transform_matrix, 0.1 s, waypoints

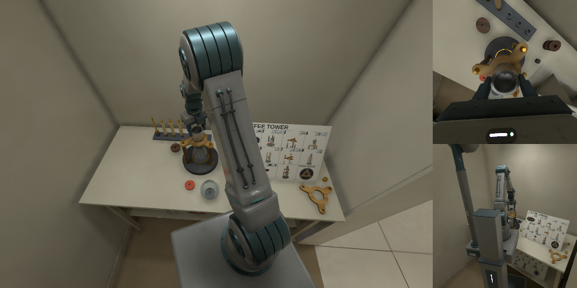R 558 22 244, -1 0 -100, 27 -96 0, 59. Base. Head -19 52. Camera -5 125 861, 58 -21 -79, -33 -94 0
matrix: 0.962 0.274 -0.005 0.558 0.274 -0.962 -0.004 0.022 -0.006 0.002 -1.000 0.244; gripper: 0.059
base: 0.000 0.000 0.000
head: -0.338 0.903

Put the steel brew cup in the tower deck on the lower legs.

matrix: 0.962 0.274 0.007 0.557 0.274 -0.962 0.002 0.022 0.008 0.000 -1.000 0.242; gripper: 0.049
